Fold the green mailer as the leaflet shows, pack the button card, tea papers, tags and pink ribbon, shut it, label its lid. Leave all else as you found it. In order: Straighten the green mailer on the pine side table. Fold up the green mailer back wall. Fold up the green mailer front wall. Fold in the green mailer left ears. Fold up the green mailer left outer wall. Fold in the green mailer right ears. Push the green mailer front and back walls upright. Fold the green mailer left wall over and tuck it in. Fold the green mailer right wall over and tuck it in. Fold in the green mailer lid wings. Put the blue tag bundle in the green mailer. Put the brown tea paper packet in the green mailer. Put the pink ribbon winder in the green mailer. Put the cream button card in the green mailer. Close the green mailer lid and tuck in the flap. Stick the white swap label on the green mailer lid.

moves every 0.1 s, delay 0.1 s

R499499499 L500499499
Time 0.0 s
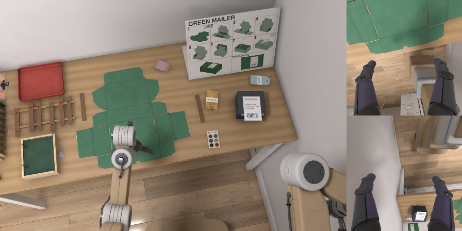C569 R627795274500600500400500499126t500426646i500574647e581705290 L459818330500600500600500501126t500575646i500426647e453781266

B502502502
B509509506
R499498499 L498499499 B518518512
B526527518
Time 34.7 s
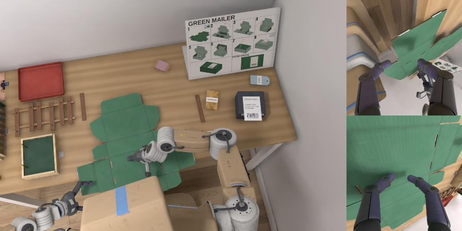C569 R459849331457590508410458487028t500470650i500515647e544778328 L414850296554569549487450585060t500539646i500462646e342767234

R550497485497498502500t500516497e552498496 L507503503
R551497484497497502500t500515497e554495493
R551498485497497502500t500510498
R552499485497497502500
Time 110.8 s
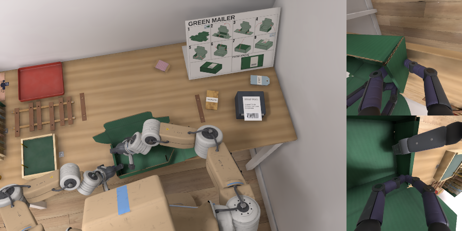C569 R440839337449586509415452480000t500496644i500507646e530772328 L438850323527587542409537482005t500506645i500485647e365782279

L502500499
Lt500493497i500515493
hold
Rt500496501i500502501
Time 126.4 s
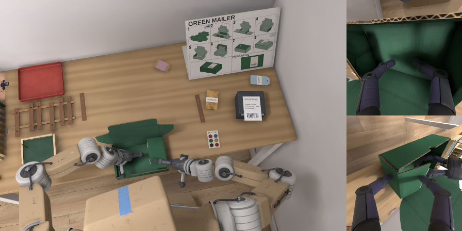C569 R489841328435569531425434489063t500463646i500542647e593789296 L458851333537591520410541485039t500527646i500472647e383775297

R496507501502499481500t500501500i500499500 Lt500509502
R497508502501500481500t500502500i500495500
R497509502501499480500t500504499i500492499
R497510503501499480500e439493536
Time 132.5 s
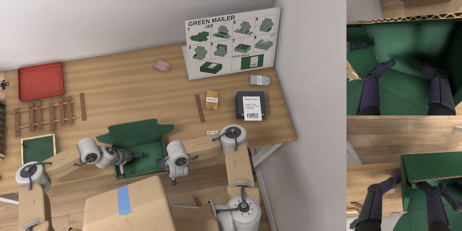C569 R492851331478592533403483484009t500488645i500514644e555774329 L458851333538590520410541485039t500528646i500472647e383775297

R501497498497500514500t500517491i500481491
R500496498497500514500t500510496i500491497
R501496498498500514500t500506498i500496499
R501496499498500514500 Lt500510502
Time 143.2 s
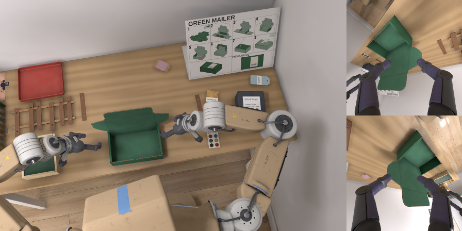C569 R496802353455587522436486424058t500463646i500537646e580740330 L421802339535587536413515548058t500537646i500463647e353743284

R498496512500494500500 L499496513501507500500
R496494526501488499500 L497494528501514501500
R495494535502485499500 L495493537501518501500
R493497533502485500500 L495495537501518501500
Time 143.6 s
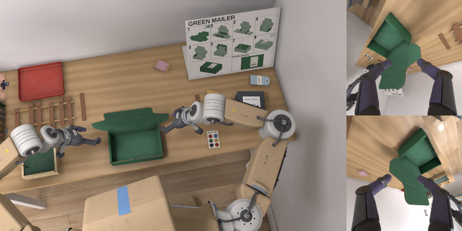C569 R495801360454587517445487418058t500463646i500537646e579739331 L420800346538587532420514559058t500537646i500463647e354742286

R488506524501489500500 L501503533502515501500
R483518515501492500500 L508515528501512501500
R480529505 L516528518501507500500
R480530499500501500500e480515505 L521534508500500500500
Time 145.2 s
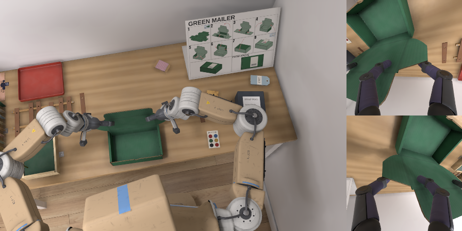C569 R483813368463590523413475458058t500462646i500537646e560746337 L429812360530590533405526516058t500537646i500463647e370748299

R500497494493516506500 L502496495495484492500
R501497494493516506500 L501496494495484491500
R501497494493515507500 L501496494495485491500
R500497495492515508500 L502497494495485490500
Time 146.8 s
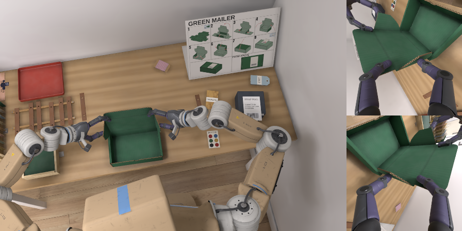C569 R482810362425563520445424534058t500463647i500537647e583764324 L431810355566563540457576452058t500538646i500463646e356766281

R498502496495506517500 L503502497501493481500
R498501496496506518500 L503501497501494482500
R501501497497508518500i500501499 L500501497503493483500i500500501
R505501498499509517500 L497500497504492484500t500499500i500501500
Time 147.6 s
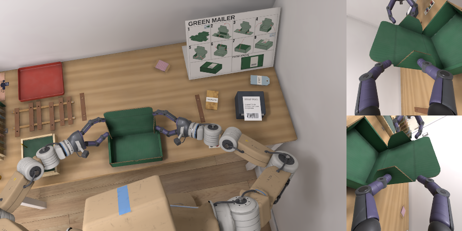C569 R483811361410526534493413549059t500462646i500538646e593780307 L430811354577526559508587452059t500538646i500463647e354781262

R502501503486506508500e499503499 L497501502489494488500
R501502504484504504500 L498501503486496491500
R500501504482501499500i500499500 L499501504483499495500
R498501504483499496500 L501501505482501498500
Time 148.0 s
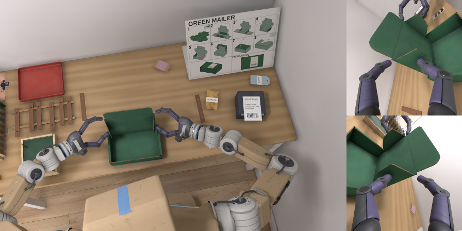C569 R484812363410525536505424565059t500462646i500538646e593782305 L429812355576524560524576439058t500537646i500463647e355784260

R497500504485496493500 L502500505484504502500
R496500503488493491500 L504500504486507505500
R495499502492490489500 L505499503489510508500
R494499501495488487500 L506498503491512510500
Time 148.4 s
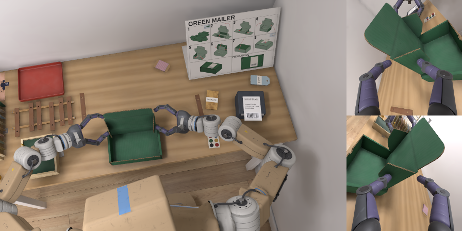C569 R483813364411538525495438578058t500462646i500537646e590777312 L430813357578537550518563424058t500537646i500463647e356779269

R493497500498487487500t500500499 L506497502494513512500
R494497499500487488500 L506497501497513512500
R497497499501491493500 L504498499499509508500t500500501
R499498499501497497500 L502498499
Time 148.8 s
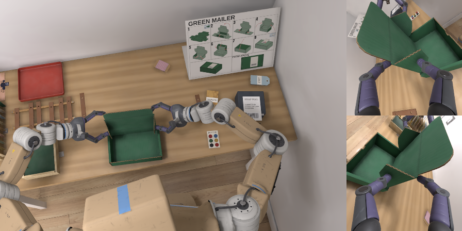C569 R481813365417555506469444577059t500462646i500537646e582770323 L432813358578555531493557418058t500538646i500463647e360771282

hold
Lt500499500
hold
R499499499499500500500t500506500i500494500 L501499499499499500500t500493499i500506500
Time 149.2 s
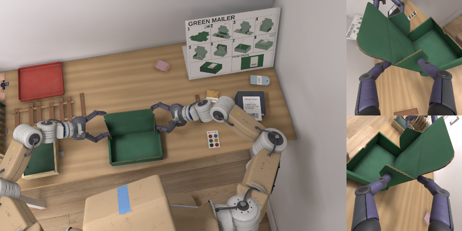C569 R481813364418556506468444576059t500462646i500537646e581768324 L432813357578556529491556418059t500538647i500463647e361769284

R498499499495501500500t500512500i500488500 L503500500495498499500t500487499i500512500
R496500499492503500500t500512500i500488500 L504500501492497497500t500487499i500512500
R495501500490504500500t500511500i500488500 L505501502490497497500t500488500i500512500
R495502501489504500500t500511500i500488500 L505501502490496497500t500488500i500501500
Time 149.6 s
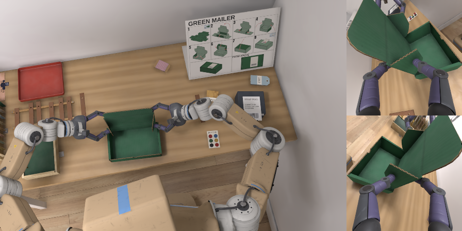C569 R480814365418557503469450581038t500472646i500527646e579768325 L433814358578556527494550413038t500527646i500473647e362769285

R495501501489504499500t500512500i500502500 L506501501489496497500t500499499i500502499
R495501500489504499500t500501499i500498499 L505501501489496497500t500499498i500507498
R494501499489504500500t500501499i500493498 L506501501490497497500t500500498i500511497
R494501500489504500500t500500499i500488497 L506501502490496497500t500496499i500508498
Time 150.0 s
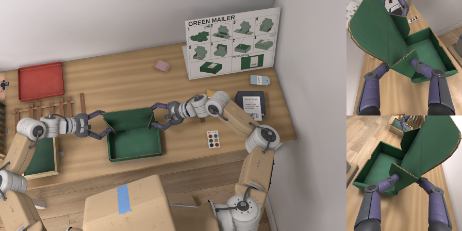C569 R478815365418557499474464590028t500479646i500524646e575768327 L435815359579557523501536407030t500523645i500477646e365768289

R494501500489504499500t500504499i500491498 L506501502490496497500t500495499i500504499
R495501500490503499500t500505499 L505501502490496497500t500495499i500502500
R495501500490503500500t500507498 L506501501489497497500i500502500
R495502500489504500500t500507498i500495499 L505501501489497497500t500496500i500504500
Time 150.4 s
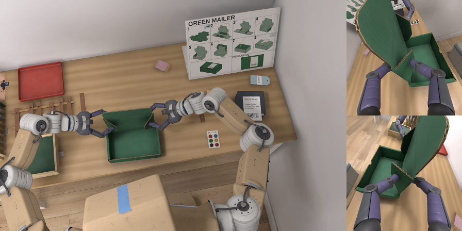C569 R476816366418557494478479595021t500480645i500517645e570768329 L436816360580557518507522403021t500519644i500481645e370768293

R494502499489504500500t500507498i500493499 L506501501490496497500t500496500i500506499
R494501499489504499500t500507498i500491498 L506501501490496497500t500495499i500508498
R494501500489504499500i500491498 L505501501490496497500t500494499i500509498
R495501500490503499500t500507498 L505501501490497498500
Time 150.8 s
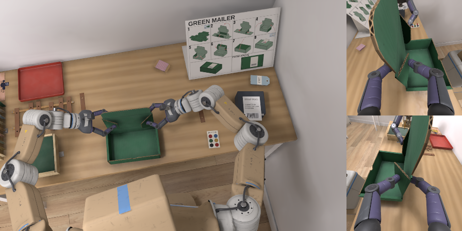C569 R474817366418556489483495598013t500484645i500513645e566768330 L438817361582556514513506401013t500515644i500486644e375766297

R497500499494502500500t500507498i500493498 L504500500494498499500t500495499i500506499
Rt500507498 Lt500495499i500505499
Rt500504499i500496499 L501499497t500496500i500503500
Rt500501500i500500501 Lt500499501i500500501
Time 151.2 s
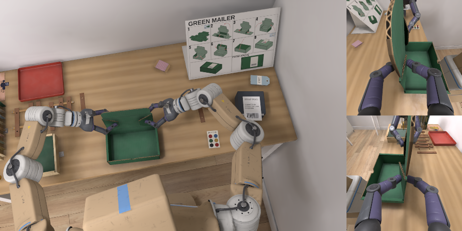C569 R473818367418555487486502599006t500487644i500510644e562768331 L439817362582556512515499401006t500511644i500489644e379764300

Ri500501501 Lt500500501i500499501
Li500501500
Rt500501500 Lt500500499
Rt500499500i500499499 Lt500500499i500500499
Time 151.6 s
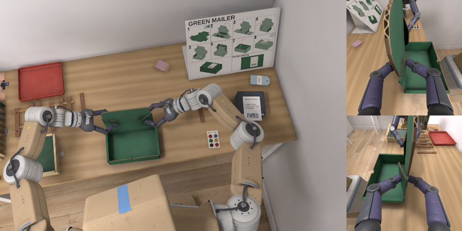C569 R473818367418555487486502599009t500487644i500512645e562768331 L439817362582556512515499401008t500512645i500487645e379764300

Rt500497500i500501499 Lt500503500i500497500
Rt500495500i500503499 Lt500505500i500495500
Rt500491500i500509500 Lt500511501i500490501
Rt500490501i500511501 Lt500512501i500489501
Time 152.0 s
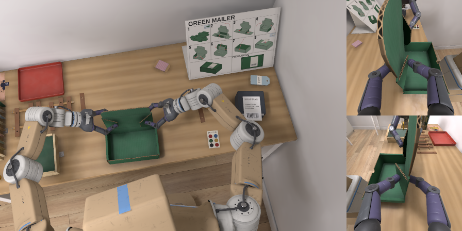C569 R473818367418555487486502599017t500482645i500515645e562768331 L439818362582556512515499401016t500516645i500483645e379764300

Rt500491501i500511501 Lt500511501i500489501
Rt500494501i500505501 Li500496501
Ri500501501
R501498498t500505499i500493499 L500498497t500495499i500507498
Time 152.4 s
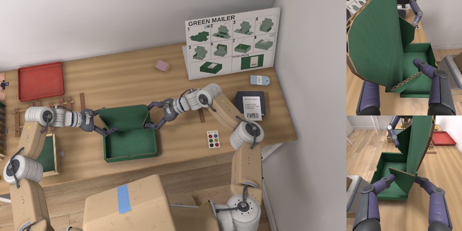C569 R473818367418555487486502599038t500471646i500526646e562768331 L439818362582556512515499401039t500529646i500473647e379764300

R506497498t500507499i500492499 L495496495t500491498i500512497
R512495498t500506499i500494499 L489495493t500497500i500501500
R516494498t500503500 L486494492t500499500i500502500
R516494498t500502500 L487493492t500502501i500496501
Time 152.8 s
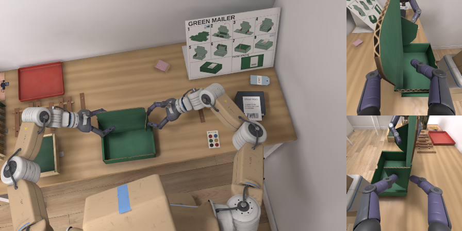C569 R476817366418555487486502599026t500477645i500520646e564768331 L436817361582556512515499401027t500523645i500479645e377764299

R516493498t500498501i500504501 L486493493t500501501i500497501
R516493499 L486493493e493492500
R518492500i500504501 L484492493e491489498
R521491501 L481491493e489487497
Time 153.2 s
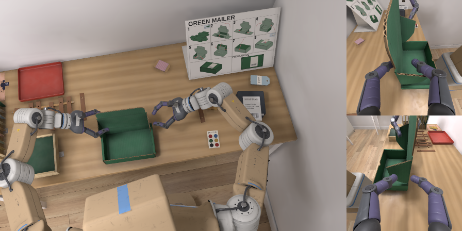C569 R481815366418555487486502599029t500476646i500522646e570767329 L431815359582556512515499401031t500525646i500477646e373763297

R522491500 L479490493
R521491500 L479491493
R513494499 L488494495
R505497499 L496497496
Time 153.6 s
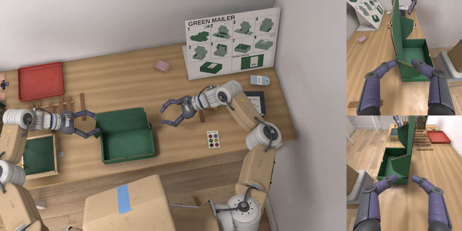C569 R491812367418555487486502599031t500476646i500524647e575765328 L421811357582556512515499401032t500525646i500476647e367758295

hold
hold
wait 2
L502498497
L502498496
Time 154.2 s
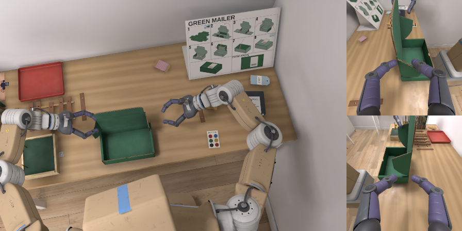C569 R491811367418555487486502599031t500476646i500524647e576764328 L421811357582556512515499401032t500525646i500476647e367758295

hold
hold
hold
R508502478501499499500t500488500i500512500e518504490 L501494498
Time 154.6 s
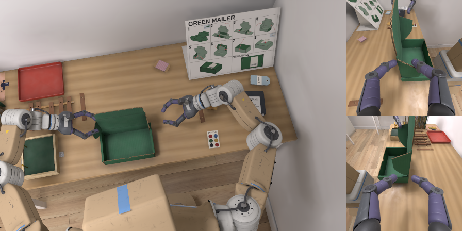C569 R491811367418555487486502599031t500476646i500524647e576764328 L421811357582556512515499401032t500525646i500476647e367758294

R514506460504498497500t500487500i500513500 L501489498
R515508457510493496500i500511500 L499486497e498491501
R510507467517489496500 L494488496e497489501
R504507478521486496500 L485492496e498488501
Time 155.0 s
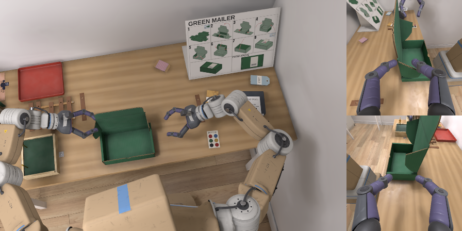C569 R495814356420559488482496598054t500464646i500535647e586767322 L421808357582556512515499401032t500525646i500476647e365757294

R499506487521485496500 L479496496e498488501
R497504491522485495500 L479502496e499490500
R496503492522485495500 L484509497502499500500e499499500
R496502492522485496500 L492515498503498500500
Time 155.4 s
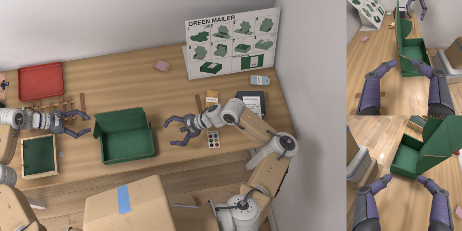C569 R496817349427568492462469587057t500463646i500536647e589766320 L413807356582556512515499401032t500525646i500476647e363752293

R495502492522485496500 L500519498503498500500
R495502492522486496500 L503513499502499501500
R494501492523486496500
R493501492522486497500
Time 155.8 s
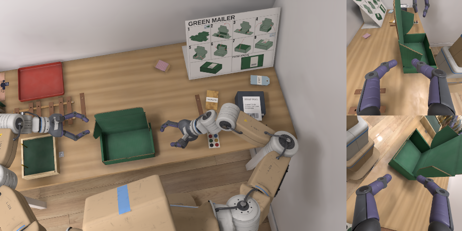C569 R494819347432574499443448563057t500463646i500536647e589765320 L411814357582555516517502402032t500525646i500476647e363756292

R492502491522485496500
R490502489522485496500
R489503488523485496500
R487503487522486496500
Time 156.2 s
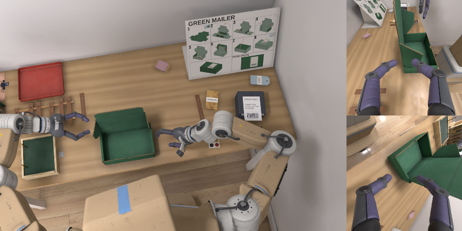C569 R490820344436576510429437530057t500463646i500536647e587766321 L412814357582556516517503402032t500525646i500476647e363756292

R484504486521486495500
R479505487519488495500
R472506488516490496500
R462506492510494496500
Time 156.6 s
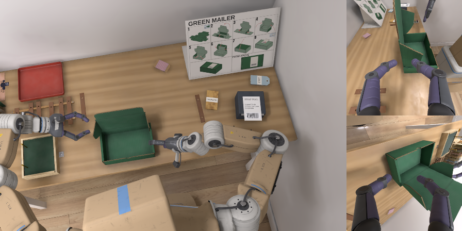C569 R485822340438576519422437500057t500463646i500536647e581770323 L412814357582556516517503402032t500525646i500476647e363756292

R452506495505497495500e442504519
R447505497502500495500e435499517
R449507498501501496500
R457518502500500497500
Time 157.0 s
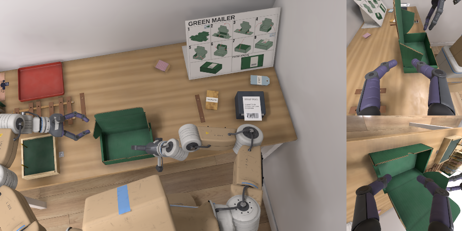C569 R465826338442578524418444486057t500463646i500537647e560772329 L411814357582556516517503402032t500525646i500476647e363756292

R470532508500500498500
R485542513
R495544514
R501529509
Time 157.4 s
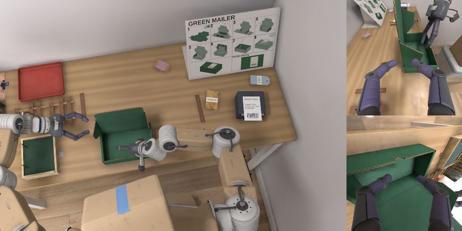C569 R451838341445580524416447486057t500463646i500537647e546778328 L411814357582556516517503402032t500525646i500476647e363756292

R502510503
hold
R502499500
hold
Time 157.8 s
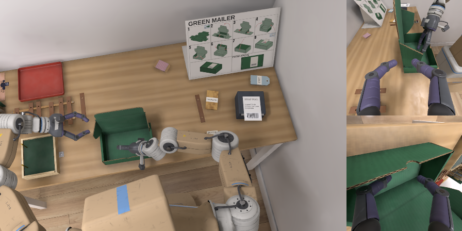C569 R451845343445580524417447486057t500463646i500537647e545781326 L411814357582555516517503402032t500525646i500476647e363756292

hold
R503499499 L503498498
hold
L503498498
R502498500
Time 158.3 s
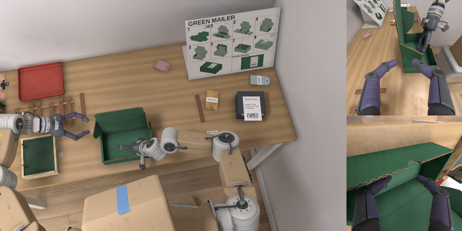C569 R451846343445580524417447486057t500463646i500537647e546781325 L412814357582556516517503402032t500525646i500476647e363756292

hold
hold
R501504499e496499501
R500509499
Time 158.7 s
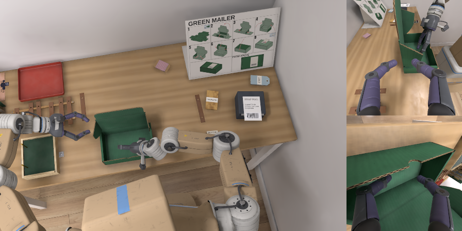C569 R451845344445580524417446486057t500463646i500537647e546781326 L412814357582555516517503402032t500525646i500476647e363756292

R500509499
R501506498
R502506498
R501507498t500498501 L503499499
